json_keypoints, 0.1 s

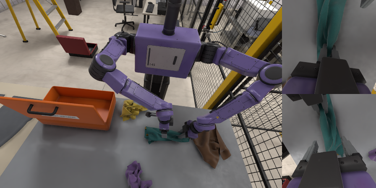R 412 65 932, 0 19 -98, 100 -1 0, 80. L 406 178 870, 0 -34 -94, -100 0 0, 17. Base. Camera 748 -62 1657, -62 -5 -78, -14 99 4
{"right": {"points": [412.0, 41.7, 1049.8, 362.4, 65.5, 932.1, 462.1, 64.6, 932.2]}, "left": {"points": [405.5, 219.1, 982.9, 387.5, 177.8, 870.2, 424.3, 177.8, 870.3]}, "base": [0.0, 0.0, 0.000]}

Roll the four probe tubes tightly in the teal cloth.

{"right": {"points": [412.7, 42.0, 1049.6, 363.1, 65.7, 931.9, 462.8, 64.8, 931.8]}, "left": {"points": [406.1, 218.7, 980.8, 391.9, 177.9, 868.0, 420.4, 177.8, 868.0]}}
